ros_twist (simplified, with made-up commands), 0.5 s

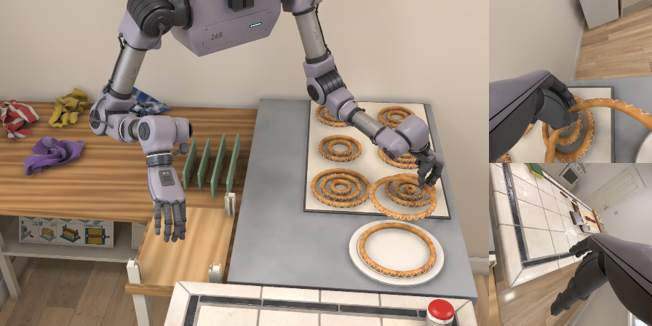R 360 -378 252, 0 -29 -96, 100 0 0, 96, tips 15 -12 123, 26 105 124, 5 106 125, -16 106 122, -40 102 103. L 447 421 77, 0 -16 -99, -1 -99 16, 8, tips 15 -36 124, 21 -59 124, 5 -59 124, -12 -43 56, -28 -40 51. Base. Camera 1443 -796 1253, -70 41 -59, 53 85 -3

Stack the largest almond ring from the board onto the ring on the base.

right_twist: {linear: {x: 0.000, y: 0.000, z: 0.000}, angular: {x: 0.00, y: 0.00, z: 0.00}}
right_gripper: {position: 0.096}
right_thumb: {thumb_x: 0.000, thumb_y: 0.000, thumb_z: 0.000}
right_index: {index_x: 0.000, index_y: 0.000, index_z: 0.000}
right_middle: {middle_x: 0.000, middle_y: 0.000, middle_z: 0.000}
right_ring: {ring_x: 0.000, ring_y: 0.000, ring_z: 0.000}
right_little: {little_x: 0.000, little_y: 0.000, little_z: 0.000}
left_twist: {linear: {x: 0.000, y: 0.000, z: 0.000}, angular: {x: 0.00, y: 0.00, z: 0.00}}
left_gripper: {position: 0.000}
left_thumb: {thumb_x: 0.000, thumb_y: 0.000, thumb_z: 0.000}
left_index: {index_x: 0.000, index_y: 0.000, index_z: 0.000}
left_middle: {middle_x: 0.000, middle_y: 0.000, middle_z: 0.000}
left_ring: {ring_x: 0.000, ring_y: 0.000, ring_z: 0.000}
left_little: {little_x: 0.000, little_y: 0.000, little_z: 0.000}
cmd_vel: {linear: {x: 0.131, y: -0.131}, angular: {z: 0.000}}
